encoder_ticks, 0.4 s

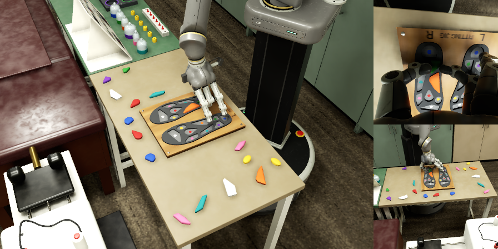R joints 20 42 -6 131 34 19 -126, 379 -128 26, -5 14 -99, 53 84 9, 15, tips 0 -21 158, 30 106 170, 0 18 160, -30 106 171. Torso joints 819. Base. Camera 1303 375 986, -59 -37 -72, -52 85 -1
2278,2527,1977,3544,2434,2260,612,15,0,-21,158,30,106,170,0,18,160,-30,106,171,819,0,0,2048

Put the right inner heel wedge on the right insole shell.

2350,2522,2051,3577,2491,2156,591,1,0,-18,157,30,106,170,0,14,159,-30,106,171,819,0,0,2048
